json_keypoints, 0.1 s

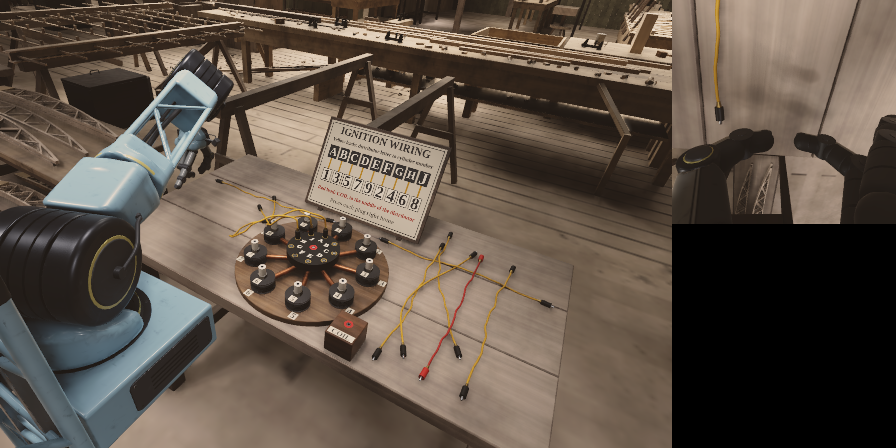R 776 530 948, -8 0 -100, -100 -5 8, 24, tips 0 -25 158, 30 122 159, 0 22 160, -30 125 157. Base. Camera -124 -454 1621, 75 35 -56, 46 -88 6
{"arm": {"points": [786.2, 530.6, 1067.8, 797.8, 531.2, 946.4, 754.3, 528.9, 950.1], "thumb": [0.0, -24.6, 157.9], "index": [30.3, 122.4, 159.1], "middle": [0.0, 22.4, 159.8], "ring": [-30.3, 124.5, 156.8]}, "base": [0.0, 0.0, 0.000]}

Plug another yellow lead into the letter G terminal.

{"arm": {"points": [786.2, 530.5, 1067.8, 797.8, 531.1, 946.4, 754.5, 528.8, 950.1], "thumb": [0.0, -24.5, 158.2], "index": [30.3, 125.9, 155.7], "middle": [0.0, 22.3, 159.9], "ring": [-30.3, 124.2, 157.1]}, "base": [5.3, 0.0, 0.001]}
